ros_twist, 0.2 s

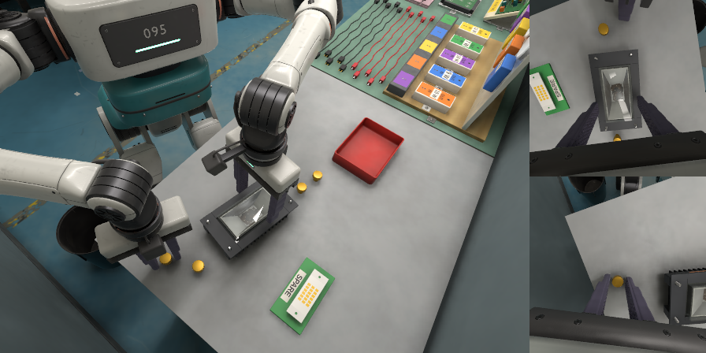R 524 -174 27, 0 0 -100, 8 100 0, 32. L 530 29 82, 0 0 -100, -98 -20 0, 80. Base. Camera 763 -142 613, -43 34 -84, 53 85 7

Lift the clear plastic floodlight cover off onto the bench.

right_twist: {linear: {x: 0.000, y: 0.000, z: 0.000}, angular: {x: 0.00, y: 0.00, z: 0.00}}
right_gripper: {position: 0.032}
left_twist: {linear: {x: 0.004, y: -0.061, z: 0.006}, angular: {x: 0.02, y: 0.00, z: -0.18}}
left_gripper: {position: 0.080}
cmd_vel: {linear: {x: 0.000, y: 0.000}, angular: {z: 0.00}}
